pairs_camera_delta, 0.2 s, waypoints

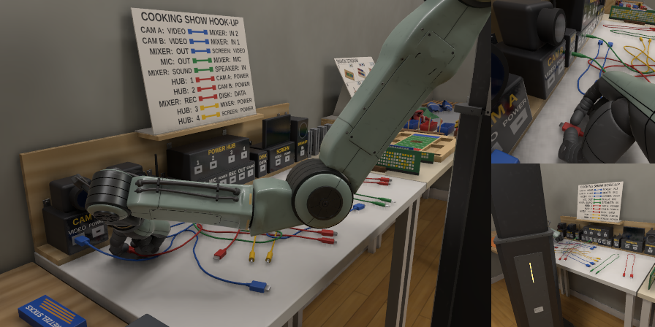R -251 190 881, -40 76 51, 60 -20 77, 1, tips 25 41 129, 24 67 131, 8 54 75, -13 53 66. Base. Camera 426, -1 -96 -27

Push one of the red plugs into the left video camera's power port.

position x=+1 y=+2 z=+1 grip=-1 thumb thumb_x=+1 thumb_y=+11 thumb_z=-5 index index_x=+2 index_y=-10 index_z=-6 middle middle_x=+0 middle_y=+0 middle_z=-1 ring ring_x=+0 ring_y=+0 ring_z=-1 | base forward=+0 left=+0 turn_left=+0.0
